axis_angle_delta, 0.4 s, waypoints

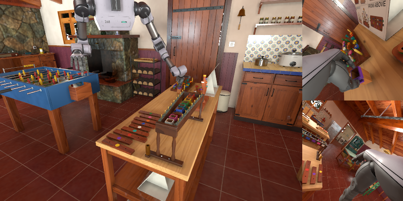R 330 -279 370, 50 -3 -87, 86 9 49, 96, tips 15 -12 123, 26 105 124, 5 106 125, -16 106 122, -40 102 103. L 59 585 93, -20 -16 -97, 75 -66 -4, 17, tips 15 -23 124, 22 -68 126, 5 -44 71, -11 -40 63, -27 -38 57. Base. Camera 1394 -246 574, -86 34 -38, 37 93 -1

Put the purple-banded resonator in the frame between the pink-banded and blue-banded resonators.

right thumb: 0.0 0.0 0.0; ring: 0.0 0.0 0.0
left position: 3.2 -1.3 3.5; rotation: -0.02 -0.13 -0.99 5.7; gripper: 0.1; thumb: 0.1 -0.8 -0.1; index: -0.1 0.7 -0.1; middle: 0.0 0.0 -0.3; ring: 0.0 0.0 -0.3; little: 0.0 -0.1 -0.2
base: 0.0 0.0 0.0
